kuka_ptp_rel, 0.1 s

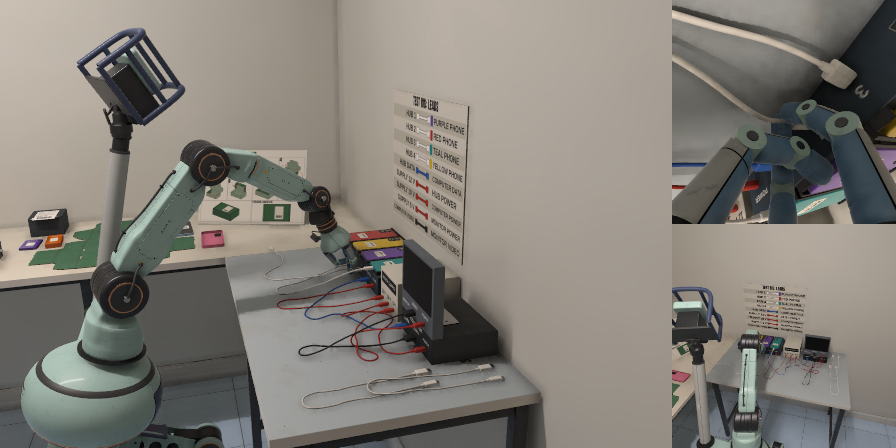R joints -19 21 88 -19 37 29, 606 163 27, 41 0 -91, 91 1 41, 10, tips 0 28 101, 5 2 145, -6 1 145. Torso joints 74. Base. Camera 170 -1496 710, 22 93 -30, 97 -24 -2

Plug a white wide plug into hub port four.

PTP_REL {A1 0.01, A2 0.04, A3 -0.21, A4 0.08, A5 0.16, A6 -0.10}
GRIP(20.2)
SET_index({index_x 17.1, index_y -6.0, index_z 2.4})
SET_middle({middle_x -11.9, middle_y -8.4, middle_z -1.1})
